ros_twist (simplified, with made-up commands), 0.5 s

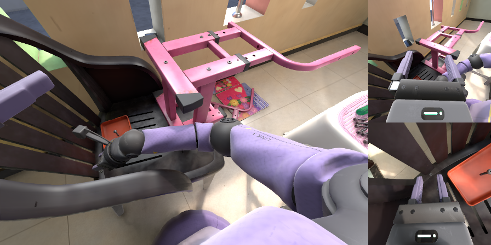R 446 136 467, 29 69 -66, 85 -50 -15, 29. L 405 75 810, 61 -79 -8, -78 -59 -21, 68. Camera 215 -30 904, 47 -24 -85, -45 -89 1

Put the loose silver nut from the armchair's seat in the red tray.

right_twist: {linear: {x: 0.002, y: 0.027, z: -0.081}, angular: {x: -0.18, y: 0.04, z: 0.40}}
right_gripper: {position: 0.026}
left_twist: {linear: {x: -0.003, y: -0.002, z: 0.000}, angular: {x: 0.00, y: -0.01, z: 0.00}}
left_gripper: {position: 0.068}
